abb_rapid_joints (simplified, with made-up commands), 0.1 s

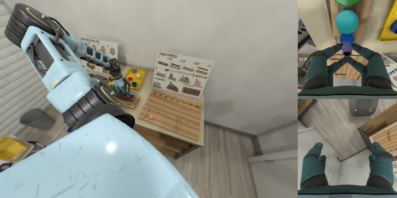R joints -12 123 35 119 128 -90 -47, 364 -265 405, 0 0 -100, 0 100 0, 112, tips 19 -66 131, 19 66 131, -19 66 131, -19 -66 131. L joints 21 117 -71 104 -45 39 -3, 261 535 116, 14 -21 -97, 84 54 0, 18, tips 19 16 130, 19 -18 131, -19 -5 127, -19 5 127. Torso joints 727. Base. Head 52 53. Camera 96 57 659, 37 48 -79, 79 -61 0
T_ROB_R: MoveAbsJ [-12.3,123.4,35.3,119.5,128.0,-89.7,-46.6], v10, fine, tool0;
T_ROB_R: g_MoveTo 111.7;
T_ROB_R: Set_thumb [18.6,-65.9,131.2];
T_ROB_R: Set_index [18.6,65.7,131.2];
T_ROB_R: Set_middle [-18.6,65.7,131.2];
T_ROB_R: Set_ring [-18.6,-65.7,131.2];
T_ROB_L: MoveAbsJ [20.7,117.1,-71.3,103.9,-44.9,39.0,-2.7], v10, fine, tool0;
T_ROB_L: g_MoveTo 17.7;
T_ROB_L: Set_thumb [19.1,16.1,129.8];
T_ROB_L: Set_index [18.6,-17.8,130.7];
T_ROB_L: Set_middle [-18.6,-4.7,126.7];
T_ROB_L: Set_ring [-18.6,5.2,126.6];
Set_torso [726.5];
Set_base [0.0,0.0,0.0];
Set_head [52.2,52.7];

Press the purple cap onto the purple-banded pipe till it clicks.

T_ROB_R: MoveAbsJ [-12.3,123.5,35.4,119.4,128.1,-89.8,-46.6], v20, fine, tool0;
T_ROB_L: MoveAbsJ [21.4,117.2,-72.0,103.7,-43.9,39.5,-3.7], v30, fine, tool0;
T_ROB_L: g_MoveTo 17.4;
T_ROB_L: Set_thumb [19.1,18.1,129.8];
T_ROB_L: Set_index [18.6,-19.9,130.7];
T_ROB_L: Set_middle [-18.6,-6.7,126.7];
T_ROB_L: Set_ring [-18.6,7.2,126.7];
Set_head [52.1,52.7];
